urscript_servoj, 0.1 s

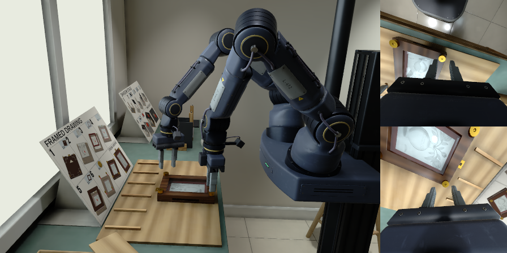R joints -26 62 -10 81 -15 42 92, 534 -18 79, 5 1 -100, 87 49 5, 39. L joints 5 44 18 123 -66 36 -98, 373 130 78, 3 -1 -100, -20 98 -1, 30. Torso joints 541. Base. Camera 422 1007 549, 3 -95 -30, -100 -3 2
servoj([-0.4486, 1.0846, -0.1807, 1.4181, -0.2627, 0.7301, 1.6130]) # right
rq_move(164) # right
servoj([0.0870, 0.7715, 0.3168, 2.1390, -1.1563, 0.6203, -1.7163]) # left
rq_move(186) # left
set_torso([0.541])
set_base([0.000, 0.000, 0.0000])

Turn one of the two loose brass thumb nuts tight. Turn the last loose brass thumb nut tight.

servoj([-0.4730, 0.9108, -0.2405, 1.6765, -0.3327, 0.4983, 1.5989]) # right
rq_move(157) # right
servoj([0.1067, 0.6559, 0.2913, 2.1599, -1.1318, 0.5745, -1.5717]) # left
rq_move(163) # left
set_base([0.000, 0.000, -0.0005])
